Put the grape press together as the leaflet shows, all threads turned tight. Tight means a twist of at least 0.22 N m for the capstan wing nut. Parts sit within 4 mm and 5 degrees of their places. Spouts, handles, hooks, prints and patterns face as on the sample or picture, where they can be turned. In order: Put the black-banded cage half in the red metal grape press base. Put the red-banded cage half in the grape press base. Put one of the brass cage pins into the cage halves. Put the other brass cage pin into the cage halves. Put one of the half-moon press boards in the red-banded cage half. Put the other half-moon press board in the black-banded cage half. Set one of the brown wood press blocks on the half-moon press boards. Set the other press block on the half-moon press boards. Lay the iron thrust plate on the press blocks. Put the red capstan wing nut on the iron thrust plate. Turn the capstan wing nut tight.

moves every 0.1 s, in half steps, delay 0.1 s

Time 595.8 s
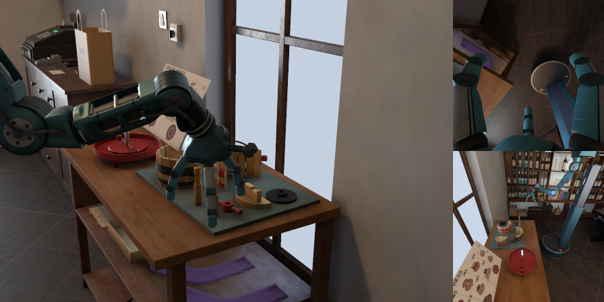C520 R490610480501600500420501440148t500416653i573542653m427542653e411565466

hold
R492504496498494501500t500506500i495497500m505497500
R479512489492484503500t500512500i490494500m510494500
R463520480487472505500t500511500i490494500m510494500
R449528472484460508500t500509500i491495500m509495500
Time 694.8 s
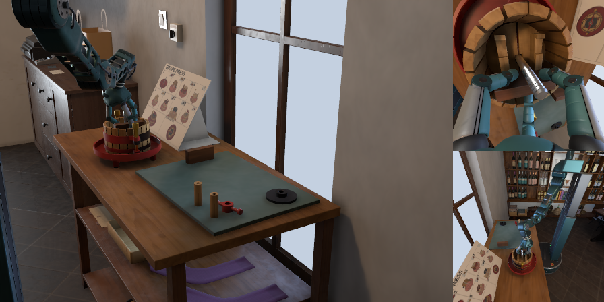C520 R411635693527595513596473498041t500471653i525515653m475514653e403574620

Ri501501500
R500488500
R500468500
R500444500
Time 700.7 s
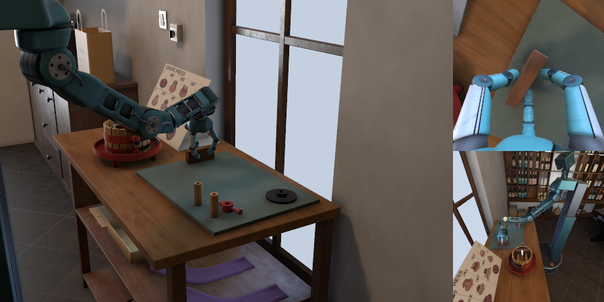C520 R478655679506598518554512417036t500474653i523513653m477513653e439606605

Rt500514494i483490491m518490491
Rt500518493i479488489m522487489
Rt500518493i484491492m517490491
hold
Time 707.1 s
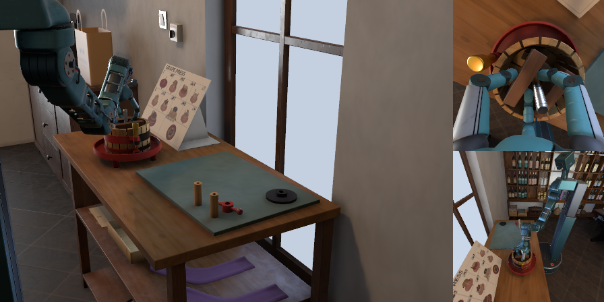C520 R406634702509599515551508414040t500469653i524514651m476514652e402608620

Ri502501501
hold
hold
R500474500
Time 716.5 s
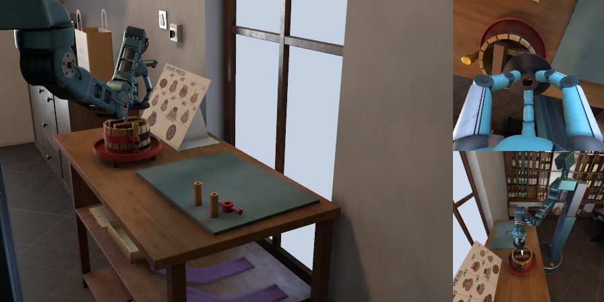C520 R415611693500600500533500406030t500476651i519511651m480512651e409595628

R459506528503488501500
R483514511
R498510501t500523489i471484481m529482480
R502502499500500500500
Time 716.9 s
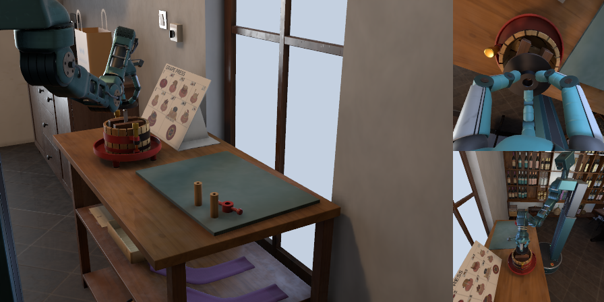C520 R408614699500600500540500408030t500476651i519511651m480512651e406594629

hold
hold
hold
Ri471484481m529482480
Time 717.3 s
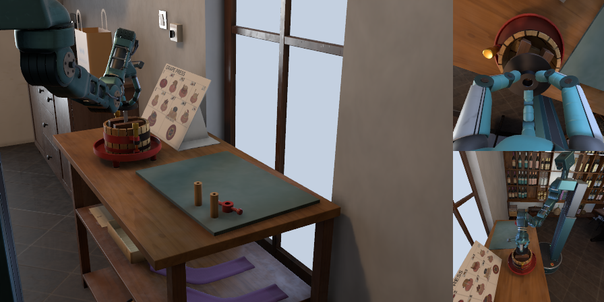C520 R408614699500600500540500408030t500476651i519511651m480512651e406594629

Ri471484481m529482480
R500494496i471484481m529482480
Ri471484481m529482480
Ri471484481m529482480
Ri471485481m529482480
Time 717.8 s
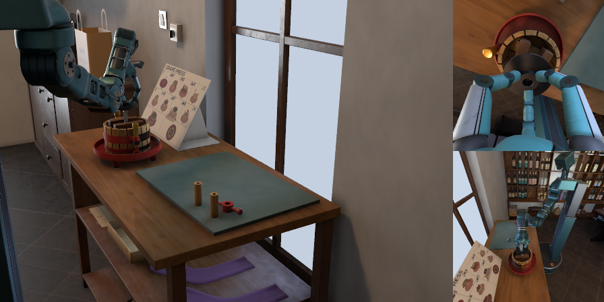C520 R408614699500600500540500408030t500476651i519511651m480512651e406594629

Ri471485481m529482480
Ri471485481m529482480
R500504496i471485481m529481480
R500514494i471485481m529481480
R500522496i471485481m529481480
R501526497i471485481m529481480
R501534497i471485481m529481480
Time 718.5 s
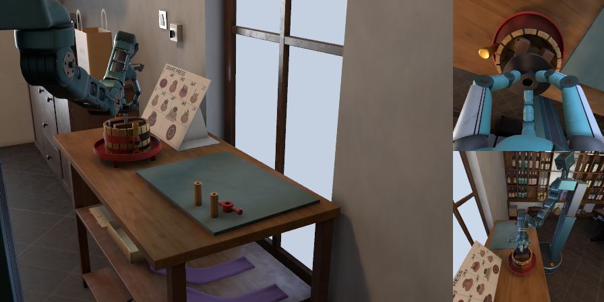C520 R408618698500600500540500408030t500476651i519511651m480512651e406597627

R499538498i471485481m529481480
R499532498i471485481m529481480
R499520498i471485481m529481480
R499508498i471485481m529481480
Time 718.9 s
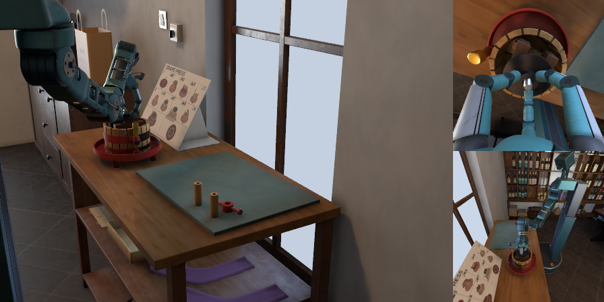C520 R408626698500600500540500408030t500476651i519511651m480512651e405601625

R500500500i471485481m529481480
Ri471485481m529481480
Ri471485481m529481480
Ri471485481m529481480
Ri471485481m529481480
R499502498t500517492i477488487m523485486
Rt500506498i492496497m508495497
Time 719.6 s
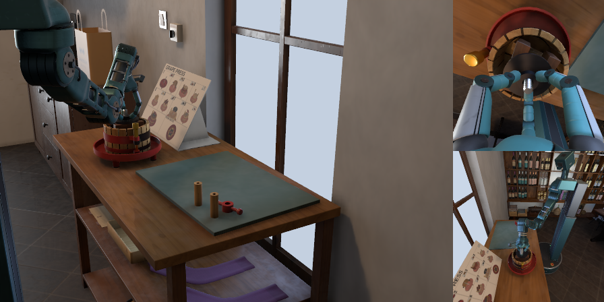C520 R408627698500600500540500408030t500476651i519511651m480512651e405601625

Rt500499500i501500500m499500500
Rt500499500
R500502500t500499500i501501500m499501500
Rt500498500i501501500m498501500
Rt500496500i503502500m497502500
Ri503502500m497502500
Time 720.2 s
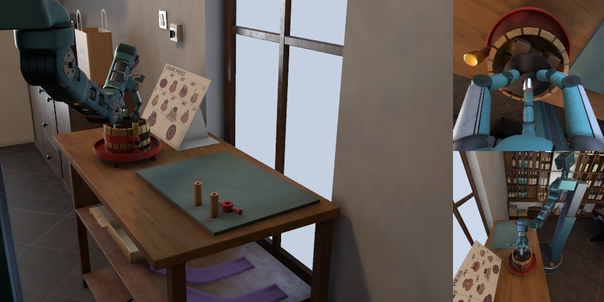C520 R408627698500600500540500408036t500473652i522512652m477513652e405601625

Rt500497500i503502500m497502500
Rt500498500i503502500
Rt500498500m498501500
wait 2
R502500499
R502498499t500497500i504502501m497502501
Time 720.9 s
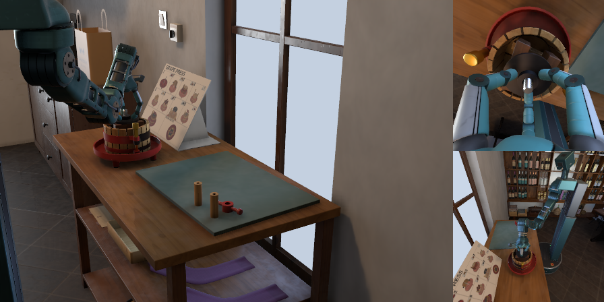C520 R408627698500600500540500408044t500469651i525515651m474515651e405601625

Rt500496501
R500494500t500498501
R500470500t500500501
R503446497
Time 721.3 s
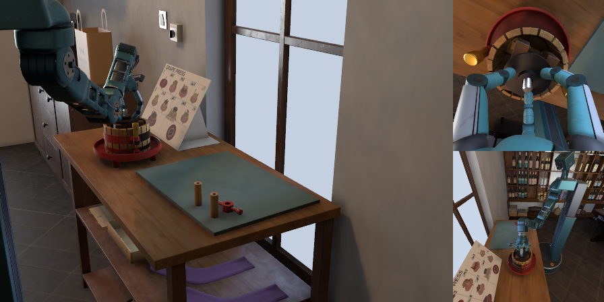C520 R408624698500600500540500408050t500466652i529517652m471517652e405600626

R521442477502506499500t500501500
R544454452502514499500t500499500i501501500m499501500
R561472433504522500500t500499500
R570488425504524500500
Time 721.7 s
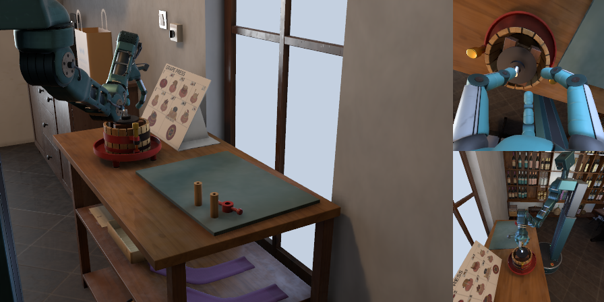C520 R414615691501600502534502406051t500466653i529517652m471517652e408600625

R574496422504526499500
R576500423502526499500
R577508425502526499500
R578512429502526499500
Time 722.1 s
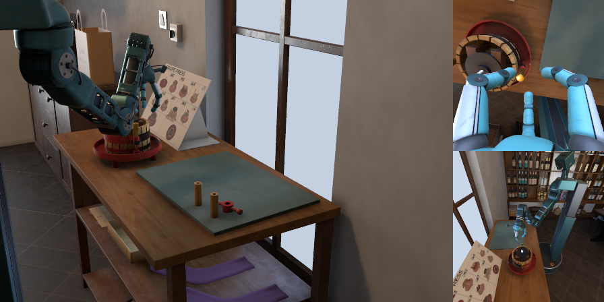C520 R433614672502600506512506401052t500465653i530517652m470517652e418610614

R579518431502526499500
R580522432501526497500
R578528433499526498500
R576532434499524498500
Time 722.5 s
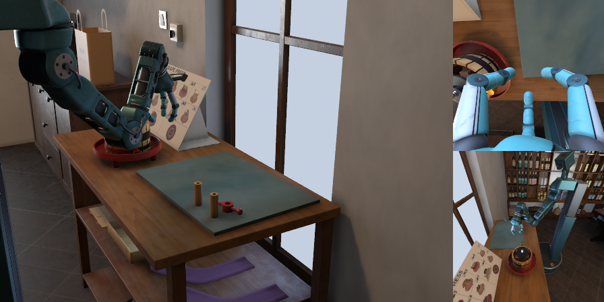C520 R450619657503600507492507401052t500465653i530517652m470517652e426616604

R574534434499524498500
R573536433499524498500
R571538431501524497500
R567540428501524497500
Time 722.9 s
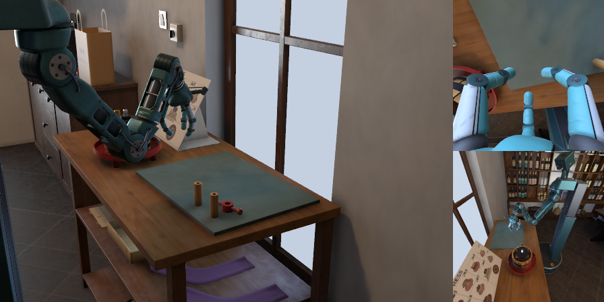C520 R465626645505600506477507403052t500465653i530517652m470517652e429620595

R564540425501524497500
R561540422501522497500
R558536419501522497500
R554534416501522497500
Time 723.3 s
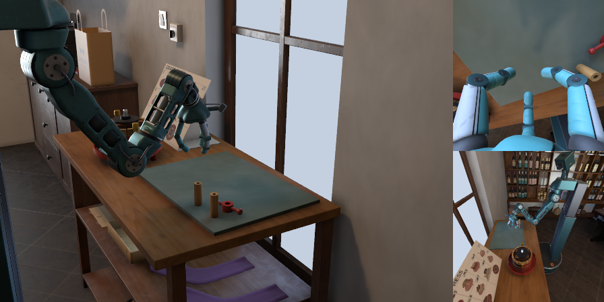C520 R480636626508599507458509410052t500465653i530517652m470517652e430627580

R549532414502520499500
R546532411502520499500
R543528408502520499500
R539526405504518499500
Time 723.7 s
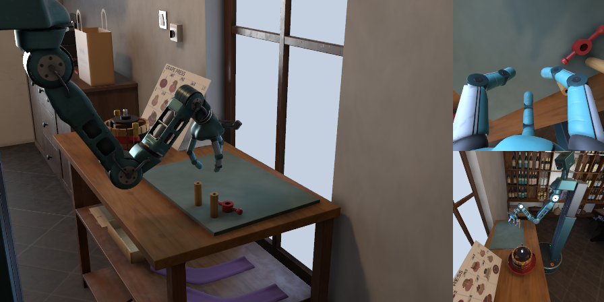C520 R491642606509599507445511417052t500465653i530517652m470517652e429630569

R537524403504518500500
R535524404503518501500
R531524412503516501500
R524524427503514501500
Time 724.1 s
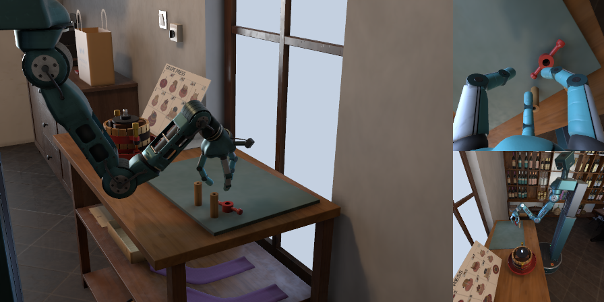C520 R497647588510599509436513425052t500465653i530517652m470517652e429632562

R516524456
R506522483
R501514497499502498500
R500506500
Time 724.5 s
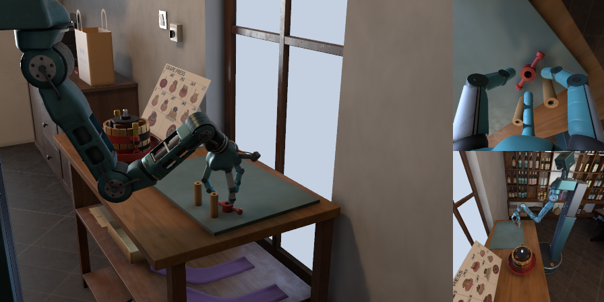C520 R500652580510599510432514428052t500465653i530517652m470517652e428632557

R500502500500500500500
R500500500
hold
hold
hold
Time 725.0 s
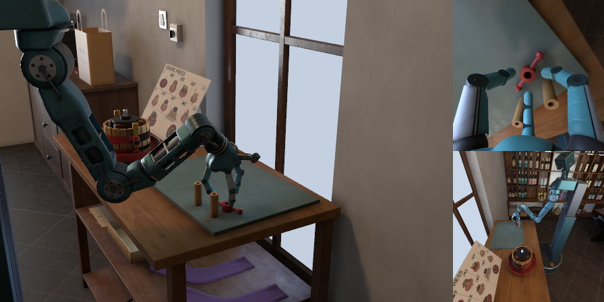C520 R500652580510599510432514428052t500465653i530517652m470517652e427633557

hold
R499500503
hold
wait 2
R501518502
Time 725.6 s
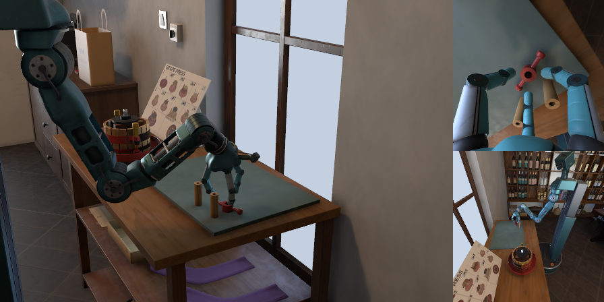C520 R500652580510599510432514428052t500465653i530517652m470517652e427633557

R500534504t500503500i498499500m502499500
R500538506t500504499i496498499m504498499
R502532506t500511497i487493496m513493496
R503520501t500502500i498499500m502499500
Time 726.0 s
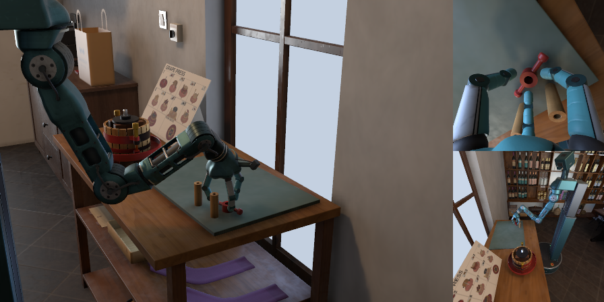C520 R501660581510599510432514428041t500471651i525515651m475514651e424634557

Rt500498501i502501501m498501501
R500500500i506503502
Rt500502500i500500501m501500501
Rt500505500i496498501m505497501
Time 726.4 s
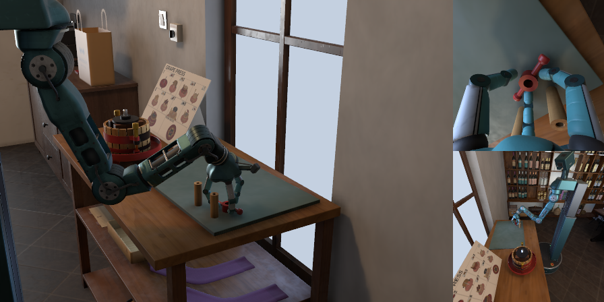C520 R501660581510599510432514428044t500470652i527515652m474515652e424634557

Ri492495500
Rt500504500i496497500m504498500
Rt500504500i495497500m504498500
Rt500503499i495497498m505497498
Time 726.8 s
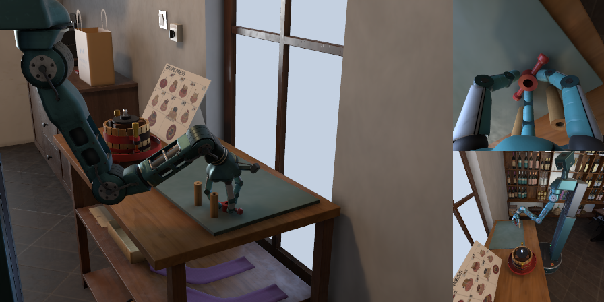C520 R501660581510599510432514428032t500475652i521512653m479512653e424634557

Rt500511496i485491493m515492493
Rt500518491i477487486m523487486
R500496500t500521490i475485484m524486485
R500474500t500518491i478487487m520488488
